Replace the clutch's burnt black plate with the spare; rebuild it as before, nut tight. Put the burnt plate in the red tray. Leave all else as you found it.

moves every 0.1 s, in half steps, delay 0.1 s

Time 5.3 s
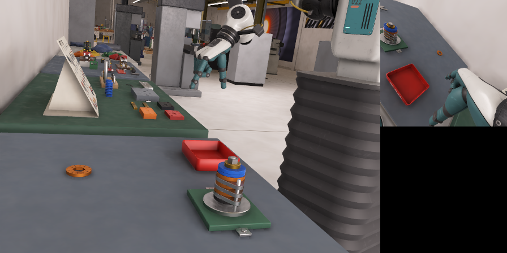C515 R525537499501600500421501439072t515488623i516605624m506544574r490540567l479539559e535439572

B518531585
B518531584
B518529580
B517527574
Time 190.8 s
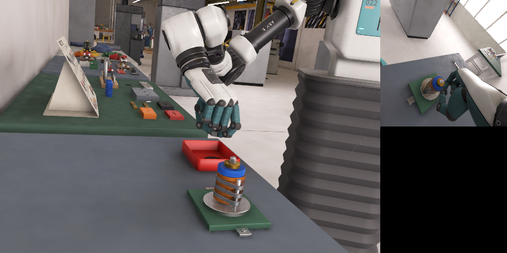C515 R526552420501600499577499436007t518531606i518561608m506545563r490543556l478542550e539522501

R537508466500458500500i501494497
R531512475500458500500
R524514482500458500500
R516518490500460500500
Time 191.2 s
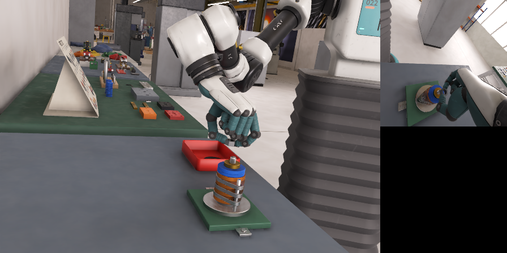C515 R533554413501600500592499460007t518531606i518561608m506545563r490543556l478542550e546520487

R509518495500466500500
R505512498499478502500
hold
hold
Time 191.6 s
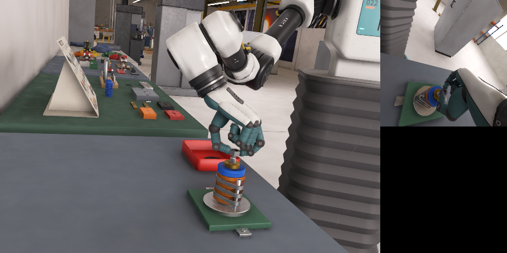C515 R534558412502600500598498479007t518531606i518561608m506545563r490543556l478542550e549518481

hold
hold
hold
R503496503
hold
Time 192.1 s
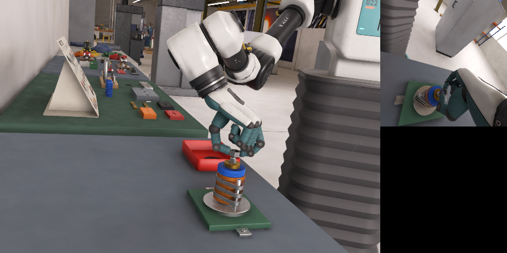C515 R534558412501600499598499479007t518531606i518561608m506545563r490543556l478542550e549518481

hold
hold
hold
R501498503
R503500503501500498500
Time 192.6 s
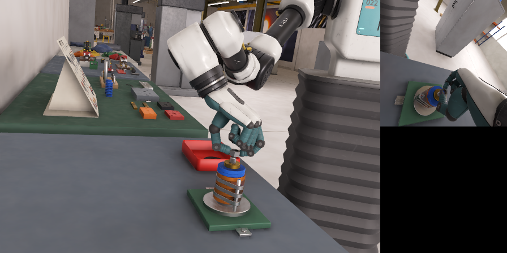C515 R534558412501600499598499479007t518531606i518561608m506545563r490543556l478542550e549518481

R503504503
R503506503
R501508503
R503510503
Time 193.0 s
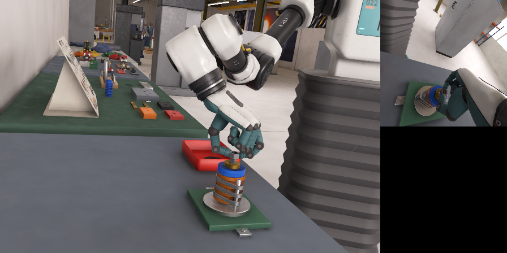C515 R534559413502600500598498479007t518531606i518561608m506545563r490543556l478542550e549518481

R504508502
hold
R504496502
hold
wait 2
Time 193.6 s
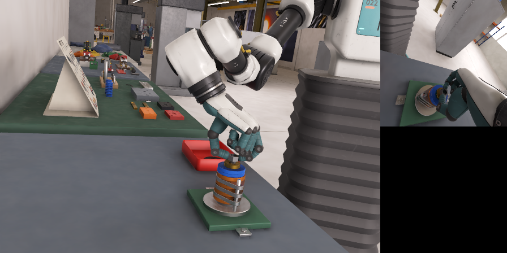C515 R534560413502600500598498479007t518531606i518561608m506545563r490543556l478542550e549519481

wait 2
R502498501i501493496
R502500501500506500500t500504498
R502502501500526500500i501492495
R499500502500554500500
R498500504502584501500t499505498i501492496
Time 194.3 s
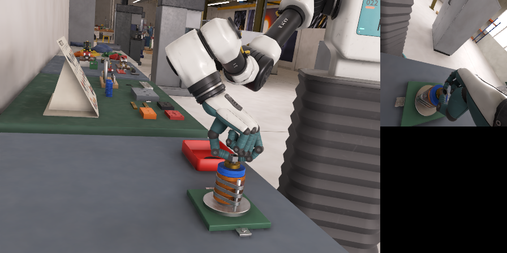C515 R534561412502600500593498464007t518531606i518561607m506545563r490543556l478542550e548521486

R498500504502606501500t500506497i502490495
R498500504502620501500t499507497
R500500504500622500500
R500498504500622500500
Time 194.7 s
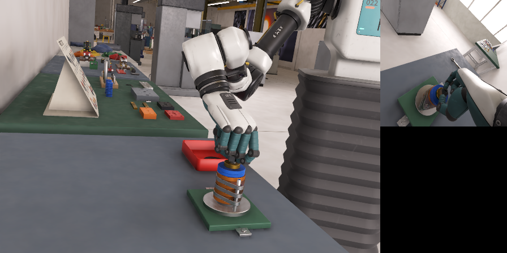C515 R533561413502600500546499411007t518531606i518561607m506545563r490543556l478542550e549531504

R502498505502622501500
R502498505502624501500
R502498505502622501500
R504498506502624501500
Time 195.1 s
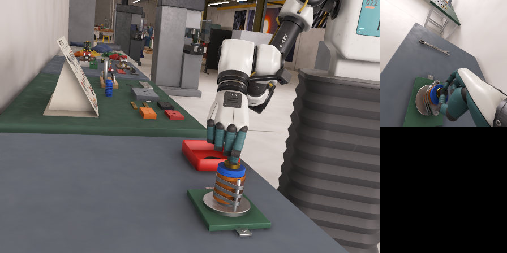C515 R533561413502600500468500405007t517532606i518561607m506545563r490543556l478542550e565540506

R504498506502624501500t500506497i501491495
R504498506504628502500
R506498505504628502500
R506498505504626502500
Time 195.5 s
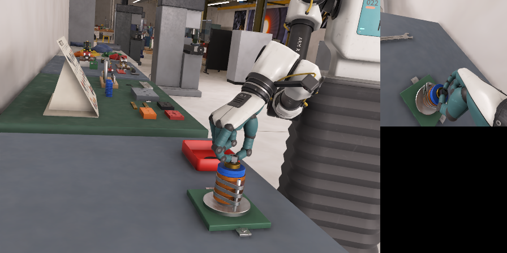C515 R533561413502600499409502459007t518532606i518561607m506545563r490543556l478542550e583540493

R507498503502626501500
R507496503502614501500
R505496502502596501500
R505496502502562501500t500503499i501495498
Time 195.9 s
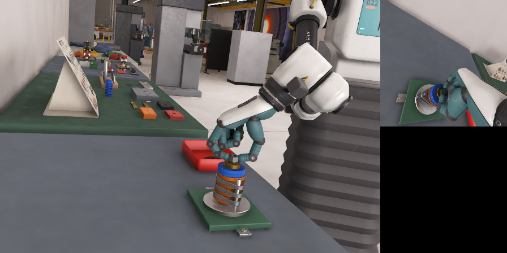C515 R533561414502600499405502532007t518532606i518561607m506545563r490543556l478542550e586532478

Rt500499500i500501500
R504494502500484500500t500497500i500502500
R503496503500442500500t500495501i500504500
R501496503498408499500t499496500i499503500
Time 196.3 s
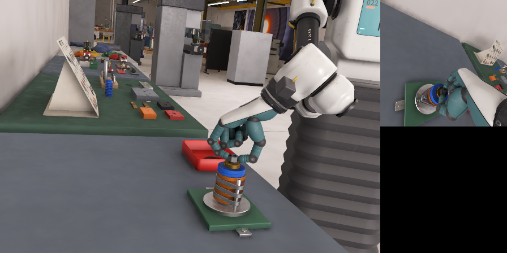C515 R534561414502600500404502529011t518529607i518564607m506545563r490543556l478542550e586532479

R499496502498388499500
R497496501497378501500i500501500
R497498501497374501500
R500498500497374501500i500501500m500499505r500499502l500499501
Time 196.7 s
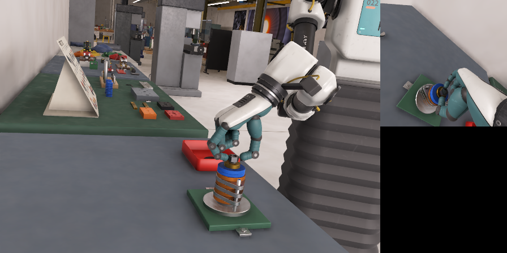C515 R533561414502600500411502454014t517526606i518566607m506545563r490543556l478542550e583541494

R500496500497378501500m500499506r500498506l501498505
R501496498497378501500m500500506r500498505l500498504
R501496498498380499500m500500506r500499507l501499506
R501496498498380499500m500499505r500499505
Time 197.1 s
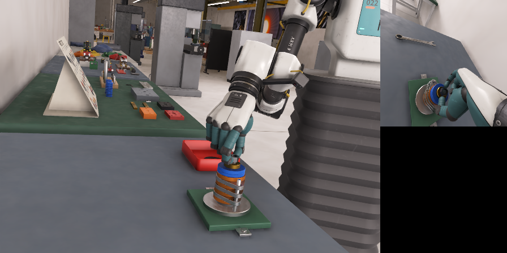C515 R533561413501600500471500404014t517526606i517567607m506544570r490541562l478540555e565540506

R501496498498380499500m500499504r500499504l501499504
R501496498498380499500r500500502l500500502
R502496496499380497500m500500501r500500501
R503496497499382497500l500500501
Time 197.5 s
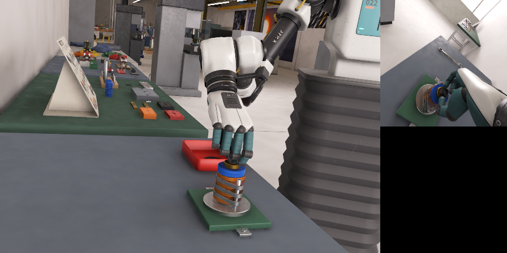C515 R533561413500600500549500413014t517526606i517567607m506543574r490540566l479539559e549531504

R503496497499390497500
R504496500498410499500t500505500i500496500
R504496502500446500500
R503498503500490500500t501504500i501496500
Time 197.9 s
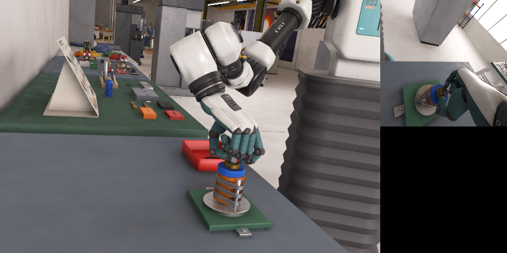C515 R533561412502600499589498455010t517529607i518564607m506543574r490540566l479539560e548523489

R500498504502540501500t500499500i500499500
R500498504502578501500t501505497i501494497m500500499r500500499l500500499
R500496504502604501500t502514493i503487493m500500497r500500497l501500497
R501496503500614500500t503523488i505479487
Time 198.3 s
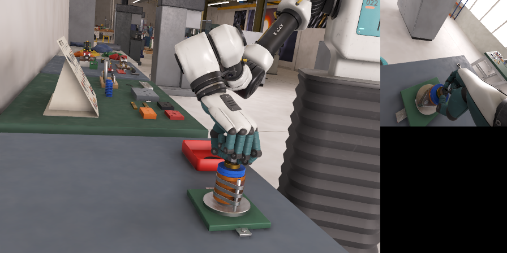C515 R533561413501600501564500423006t517532605i519562607m506543573r490540565l479539559e547529500

R501494503500620500500t503520489i504481488m500500497r500500497l501501497
R503494503500622500500t503518491i503482490m500500497r500500497l501500497
R503494503500622500500t502516492i503484492m500500497
R504494502499620502500t502513493i503486493m500500497r500500497l500500498
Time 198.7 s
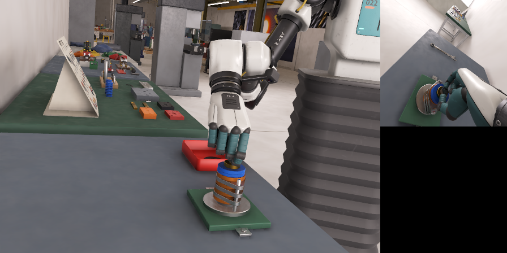C515 R533561413502600500500500400004t518534606i518561607m506543569r490540561l479539555e555536508

R504496502502622501500t501512494i502487494m500500497r500500497l500500498
R505496502502620501500t501509495i500489495m500500497l500500498
R505496502504622502500t501508496i499491496m500500497r500501498l500501498
R505496502504624502500t501506496i502492496
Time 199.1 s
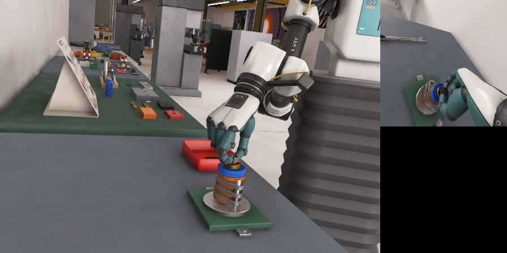C515 R533561414502600499422501437005t518533606i518561608m506544565r491540558l479540552e580542499

R505496502504626500500t500506497i501493497m500501498r499501498
R505496502504626500500t500505497i501494497r499501499l500501499
R506494501504618502500t500504498i501495498m500501499
R506494501502606501500t500503498i501496498r500501499
